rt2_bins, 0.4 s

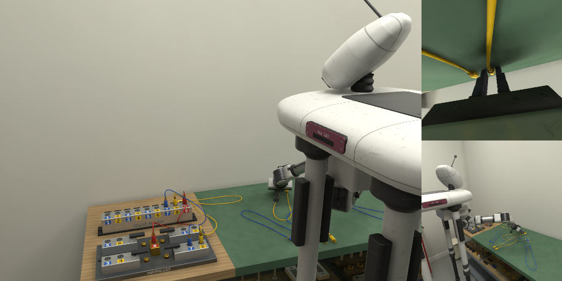R 918 -155 16, 71 -30 -64, 38 92 -1, 19. Base. Camera -588 589 774, 93 -24 -29, -26 -96 -2

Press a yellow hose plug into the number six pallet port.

0 128 128 131 128 128 128 255 128 128 128
